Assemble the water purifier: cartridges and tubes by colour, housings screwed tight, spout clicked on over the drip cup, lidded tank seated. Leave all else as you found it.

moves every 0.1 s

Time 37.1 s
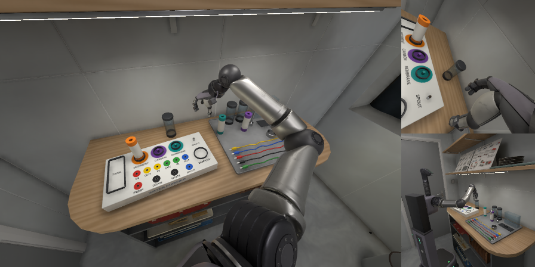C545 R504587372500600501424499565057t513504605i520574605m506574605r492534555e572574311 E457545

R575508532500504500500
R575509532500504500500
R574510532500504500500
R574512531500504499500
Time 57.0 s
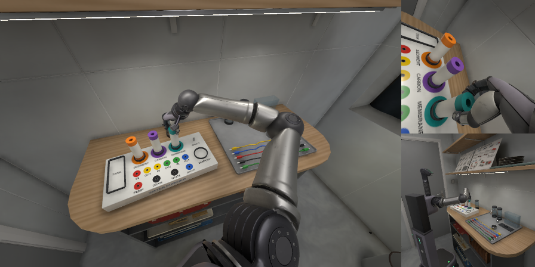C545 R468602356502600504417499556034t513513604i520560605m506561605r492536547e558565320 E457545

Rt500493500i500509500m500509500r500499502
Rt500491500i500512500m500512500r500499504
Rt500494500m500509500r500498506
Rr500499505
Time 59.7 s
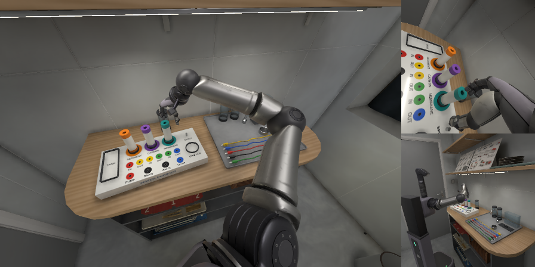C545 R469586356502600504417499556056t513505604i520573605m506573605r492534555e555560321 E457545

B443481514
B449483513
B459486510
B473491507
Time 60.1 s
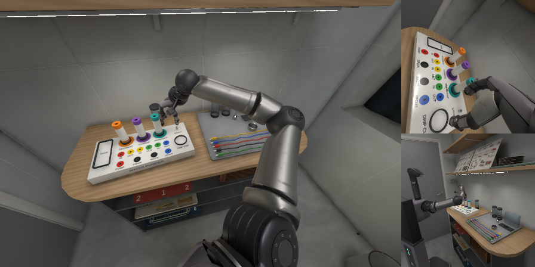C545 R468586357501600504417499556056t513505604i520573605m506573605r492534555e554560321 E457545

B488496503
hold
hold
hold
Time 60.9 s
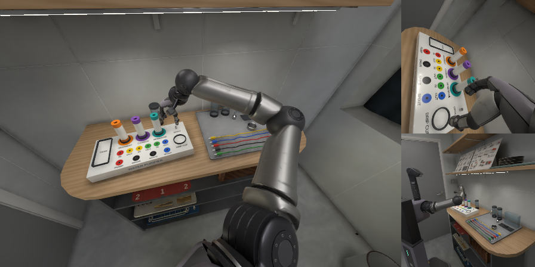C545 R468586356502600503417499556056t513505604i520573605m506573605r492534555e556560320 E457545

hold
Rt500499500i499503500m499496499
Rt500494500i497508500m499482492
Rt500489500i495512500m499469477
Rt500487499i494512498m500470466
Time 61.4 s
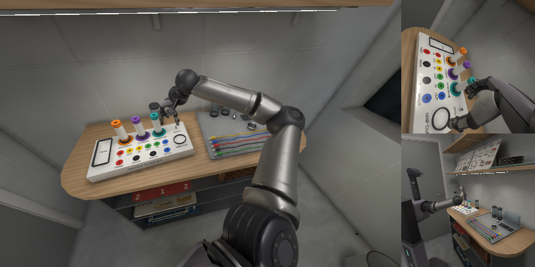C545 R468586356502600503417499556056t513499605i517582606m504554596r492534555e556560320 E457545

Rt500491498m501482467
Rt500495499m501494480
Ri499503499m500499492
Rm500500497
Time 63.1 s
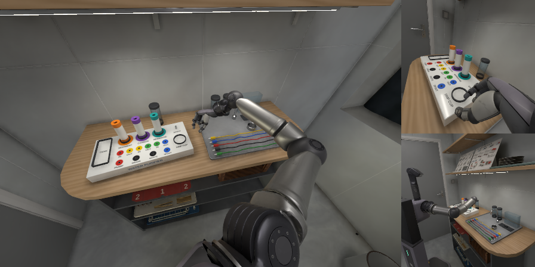C545 R498605362458578454425499566010t513523604i513555605m505537562r492534555e576581306 E457545

R571545510487531512500t501507498i501492498r500500499
R569544508493535507500t502522492i503478491m500500498r500500498
R562542507497537502500t500502500i500497500m499500500r501500500
R553540505500535500500t501512496i500490496m500500499r500500499
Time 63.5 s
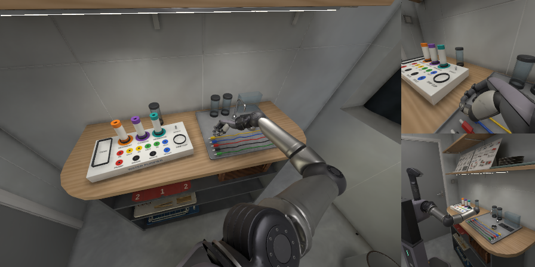C545 R519620366434567465454500589000t513534601i517543602m505537561r492534554e585591291 E457545

R536536503501527499500t499490503i496512503m500500502r500500502
R521530501501518499500i498511503
R508520500i498510503m500500501
R502511500500504499500i499504501
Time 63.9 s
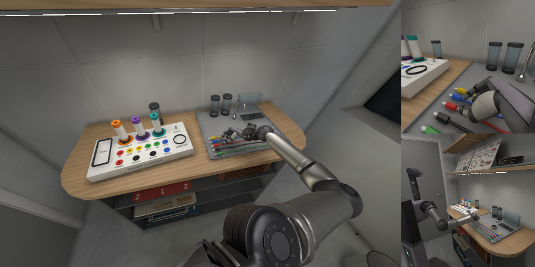C545 R529630367428568483477500597007t512526604i513553605m505537563r492534556e589594281 E457545

hold
hold
hold
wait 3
R497499500
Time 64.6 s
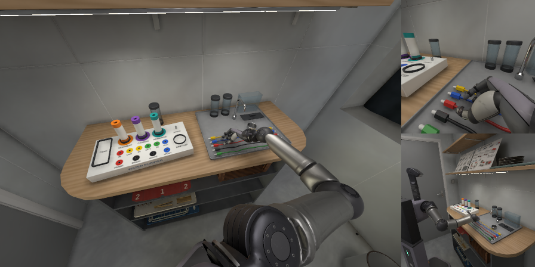C545 R529631367429568484478500598009t512524604i513554605m505537562r492534556e589594281 E457545

hold
hold
hold
hold
R496507499
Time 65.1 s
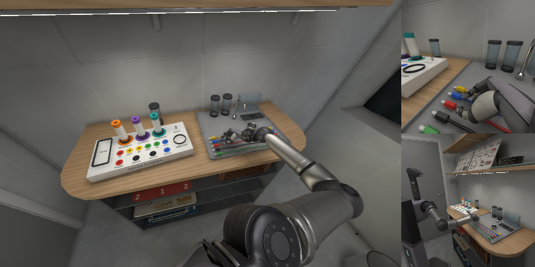C545 R529631367429568484478500598009t512524604i513554605m505537562r492534556e589594281 E457545

R494514498
R492519498
R492517498
R494512498
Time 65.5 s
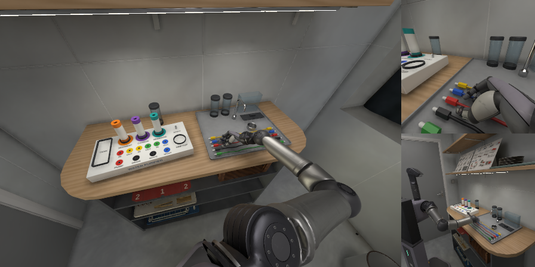C545 R527636367428568484478500598009t512524604i513554605m505537562r492534556e588595282 E457545

hold
hold
Rt500504500i500496500
Ri500495500
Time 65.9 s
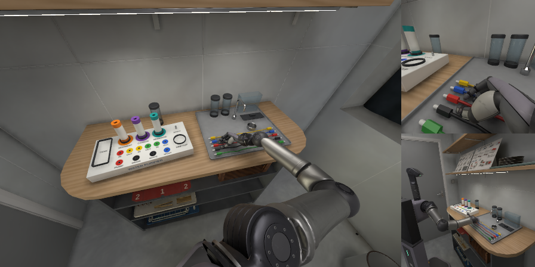C545 R526637367428568484478500598008t513525604i513554605m505537562r492534556e588595282 E457545

Rt500504500i501495500
Rt500505500i501495500
Ri501495500
Rt499505500i500495500
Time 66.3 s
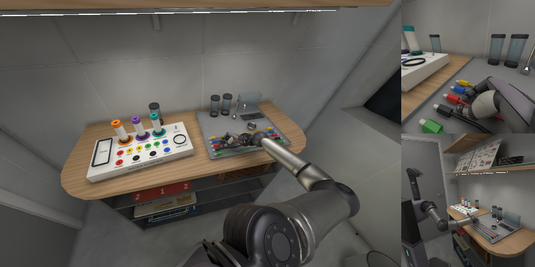C545 R526637367429568484478500598001t513528605i514547606m505537562r492534556e588595282 E457545

Rt499505500i500494500
Rt499506500i501494499
Rt499507499i501493498
Rt499509499i500497499
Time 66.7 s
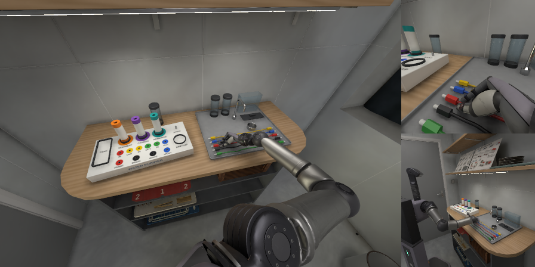C545 R526637367428568484478500598000t513530606i514545606m505537562r492534556e588595282 E457545

Rt500513496i502489496r500500499
Rt503530486i506472485m500500498r500500498
Rt506543472i510459470m500500497r500500497
Rt507546467i511456464
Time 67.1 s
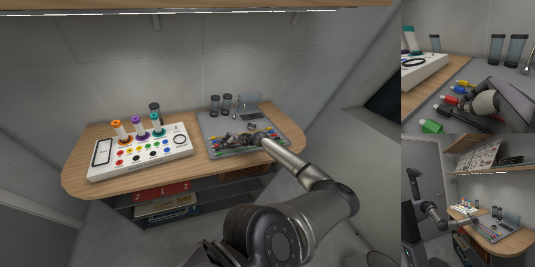C545 R526637367428568484478500598000t514532606i514545606m505537561r492534554e588595282 E457545

Rm500500497r500500498
Rr500500498
Rm500500497r500500498
Rr500500498
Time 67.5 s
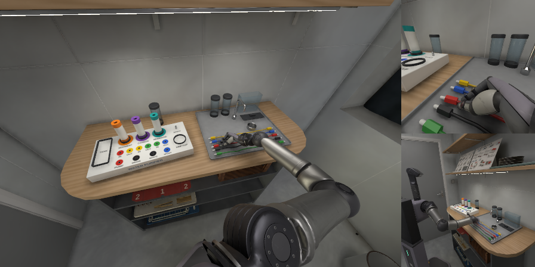C545 R526637367429568484478500598000t514533605i514546606m505537557r492534551e588595282 E457545

Rm500500497r500500498
Rr500500498
Rm500500498r500501498
R498494500500499500500m500501498r500501498
R497483500501499500500
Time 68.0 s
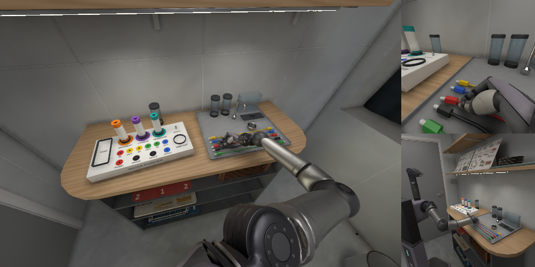C545 R526637367429568484478500597000t514533605i513546606m505537554r492535548e588595282 E457545

R489468497504495499500t506542471i511457467r500501499
R476454493511491498500t505537478i509462475m500501498r500501499
R461445489517485497500t503530485i507468482r500501498
R450441485522480496500t502525489i505473487
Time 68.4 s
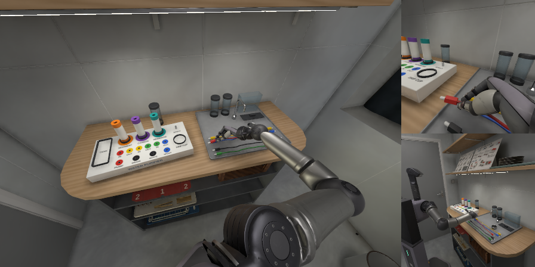C545 R519623365432571485468489594000t513533605i513546606m505539552r492536546e589592282 E457545

R444440484525477495500t502527487i506471485r500501499
R442440483527476495500t502527488
R441440482527476495500t502526489i505473487m500499501r500500501
R441441481527476496500
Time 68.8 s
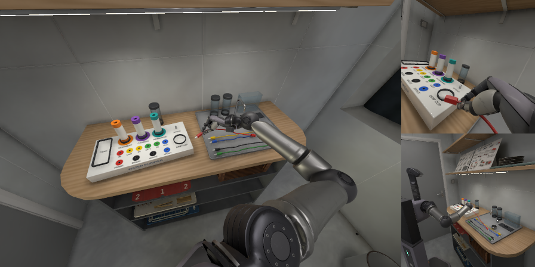C545 R501604360440579490444467576000t513532606i514545606m505538552r492536546e587590288 E457545

R439443481527476495500t502526488
R437446480528477494500t503531485i506470484
R433451479529478492500t503535481i507466479
R430456477529479491500t504538477i508463475
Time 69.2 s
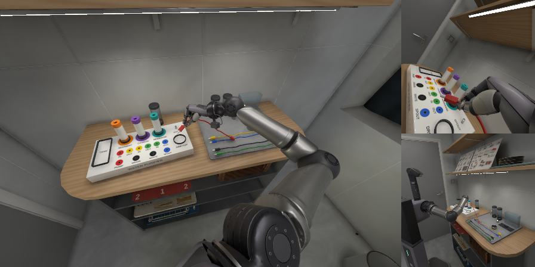C545 R481588354447585501425453546000t514532606i514545606m505538552r492536547e581583300 E457545

R426464476529480489500t504537478i508464476
R423472475530482488500t503531485i506470483m500501499r500501499
R420481474530484487500t502526488i505474487
R419488473530486486500
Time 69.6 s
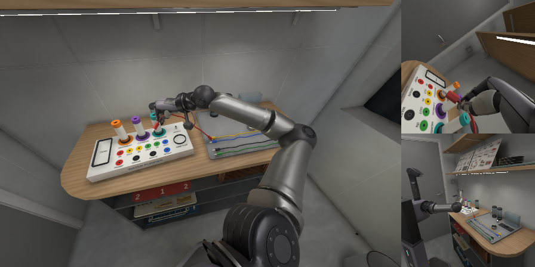C545 R457579347458588520412455514000t514531606i514545606m505539552r492537546e567571314 E457545

R419495473530487485500t503531485i506470483m500500501r500499501
R419502472531488484500t503535481i507467479
R421513473532488484500t504539477i508464475
R425526473533488483500t505542473i509461471
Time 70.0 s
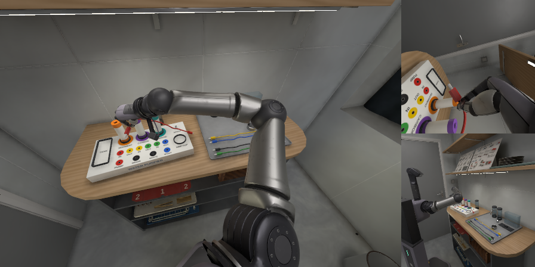C545 R432580340469584544405471489000t514531606i514544606m505538553r492536547e545557323 E457545

R433541475533488483500t506545469i510458466
R444556477533489484500t507546467i511457464e428496504
R457565482530490486500e438509503
R468568485524492488500e449519503
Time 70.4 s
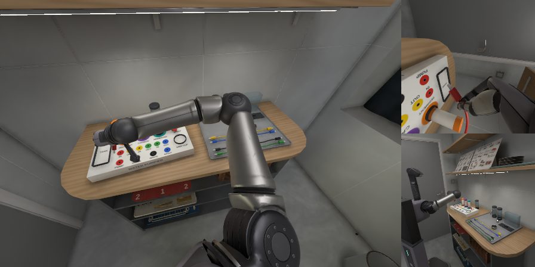C545 R415597334476569568404496471000t514532605i514544606m505538553r492536547e522553325 E457545

R479560490517494492500
R488547493510496495500t506543470i510458467
R494532496t504538478i508463475m500500499r500501499
R498517497502499499500t503531484i507469482m500500498
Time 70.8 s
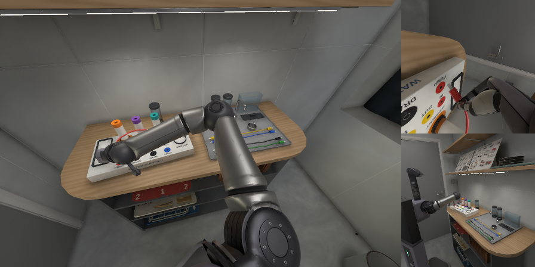C545 R410612332477562575406505467000t514532605i514545606m505538552r492537546e512559326 E457545

Rt502526488i505474487m500500499
R500502499
Rm500500501
Rt502527488
Rr500499501
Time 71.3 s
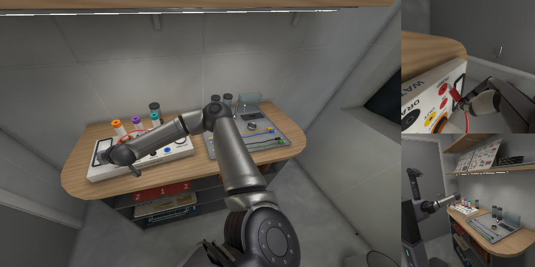C545 R410613332477562575406505467000t514531606i514544606m505538552r492537546e511561326 E457545

hold
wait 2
R501499498
R501499498501500500500
hold
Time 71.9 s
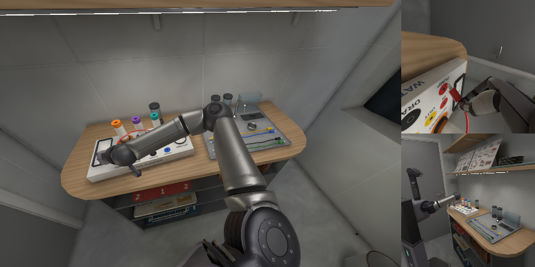C545 R411613332477562575406505467000t514531606i514544606m505538552r492536547e511561326 E457545

hold
hold
R497501502505499500500
R494504506509499501500
R493505509512498501500
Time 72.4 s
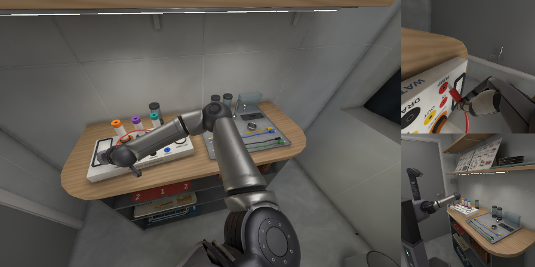C545 R410614333476559577406506467000t514531606i514544606m505538552r492536547e510561326 E457545

R493505509512498501500
R495503506509499501500
R496502503
hold
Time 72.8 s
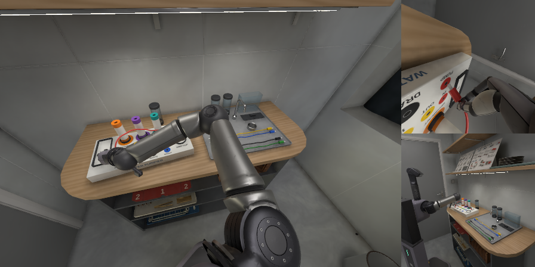C545 R408615336475550583406509466000t514531606i514544606m505538552r492536547e508563326 E457545

R499499500501500500500
R500499499
hold
hold
R500499497503499500500
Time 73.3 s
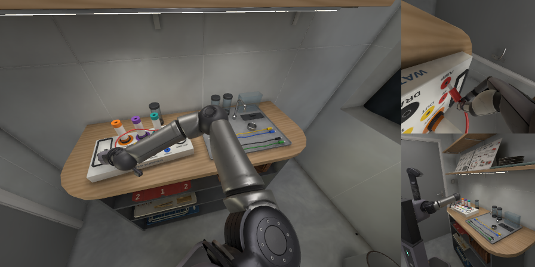C545 R408615336475549583406509466000t514531606i514544606m505538552r492536547e508563326 E457545

R500499496507499501500
R501499494509499501500
R501499494510499501500
hold
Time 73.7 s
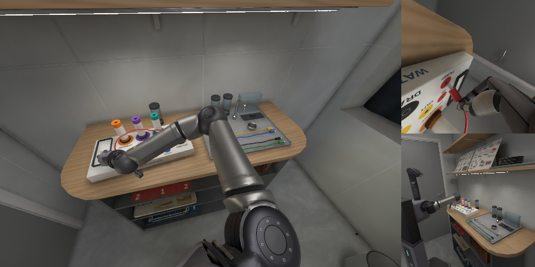C545 R408614335473542587407511466000t514531606i514544606m505538552r492536547e507564326 E457545

hold
hold
R500499498501500500500
hold
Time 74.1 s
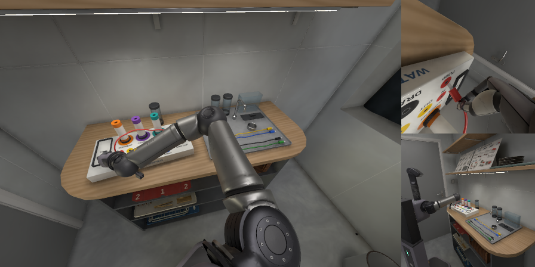C545 R408614335473539588407512466000t514531606i514544606m505538552r492536547e507564326 E457545

hold
hold
hold
R499502499
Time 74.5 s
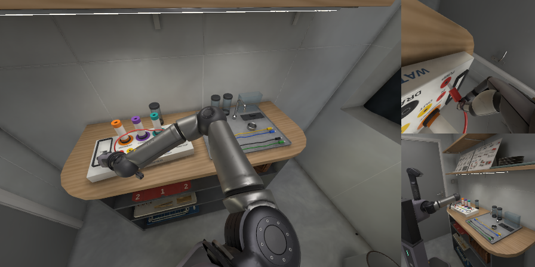C545 R408614335473539588407512466000t514531606i514544606m505538552r492536547e507564326 E457545

R498504500
R498506500
R499506499
R500504495
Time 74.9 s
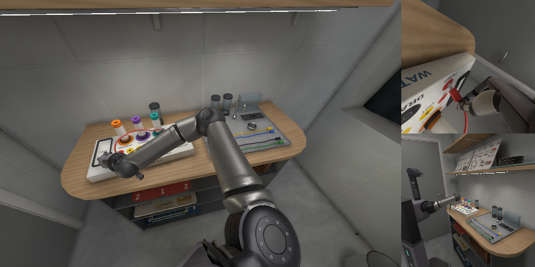C545 R408616335473539588407512466000t514531606i514544606m505538552r492536547e506565326 E457545

R501501491
R502500487
R502500486t502529487i505473486
R501501488t503533483i507469482
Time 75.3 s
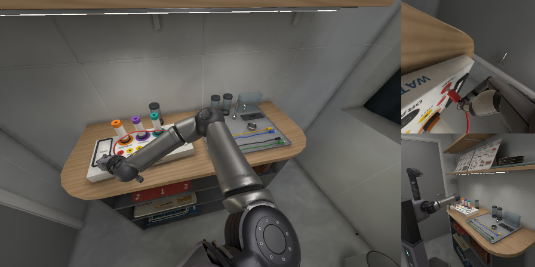C545 R408616332473539588407511466000t514531606i514544606m505538552r492536547e506565326 E457545

Rt504537480i508465478
Rt505541475i509462473
Rt506544472i510460469
Rt507546467i511457464
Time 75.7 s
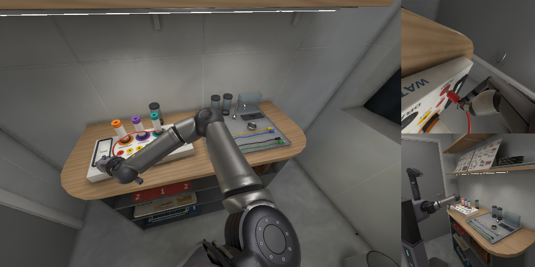C545 R408616331473539588407511466000t514531606i514544606m505538552r492536547e505565326 E457545

hold
hold
R500501499
hold
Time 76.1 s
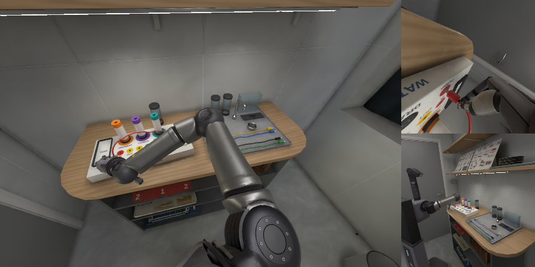C545 R408616331473539588407511466000t514532605i514545606m505538552r492536547e505565326 E457545

hold
R502501500t506543471i511458467
R504501501t504537478i508463475
Rt503533482i507467480
Rt503530485i507470483e501493499
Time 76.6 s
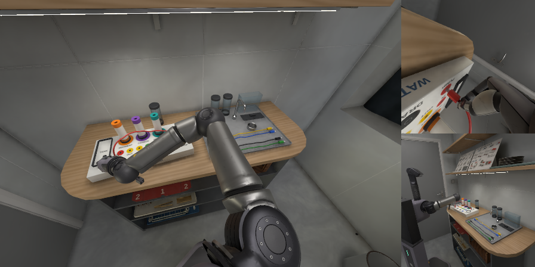C545 R409616331473539588407512466000t514532605i514545606m505538552r492536547e506565326 E457545

R500503498t502528487i506472485e493481494
R500504499t502526488i505473486e487471489
Rt502525489i505475488e489474490
Rt502524490
